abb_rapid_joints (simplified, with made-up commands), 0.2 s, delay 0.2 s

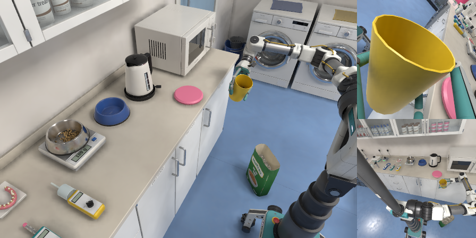R joints 45 76 -40 88 139 -81 -5, 514 -344 981, 7 87 -49, 98 4 20, 47, tips 0 -69 201, 11 6 199, 0 7 198. Torso joints 352. Base. Camera 367 770 1798, 28 -68 -68, -92 -39 1
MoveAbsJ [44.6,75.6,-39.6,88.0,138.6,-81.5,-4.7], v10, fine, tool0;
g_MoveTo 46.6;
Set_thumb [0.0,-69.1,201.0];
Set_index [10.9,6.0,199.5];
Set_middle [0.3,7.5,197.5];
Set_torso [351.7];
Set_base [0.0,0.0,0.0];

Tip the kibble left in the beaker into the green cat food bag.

MoveAbsJ [42.6,76.0,-42.4,87.3,124.7,-89.6,-18.1], v300, fine, tool0;
g_MoveTo 31.0;
Set_thumb [0.0,-51.6,202.8];
Set_index [9.2,-1.5,198.0];
Set_middle [7.0,-8.6,192.8];
Set_base [0.0,-0.2,0.0];
